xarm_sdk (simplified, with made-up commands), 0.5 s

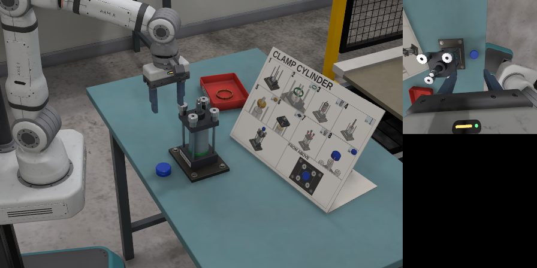R 427 -119 220, 0 0 -100, -93 -36 0, 64. Camera 336 -1386 1027, 12 81 -58, 99 -14 0
arm.set_servo_cartesian([426.9, -118.9, 220.1, 180.0, 0.0, -68.9])
arm.set_gripper_position(496)

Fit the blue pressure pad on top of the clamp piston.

arm.set_servo_cartesian([409.7, -128.9, 115.2, 180.3, 0.0, -3.1])
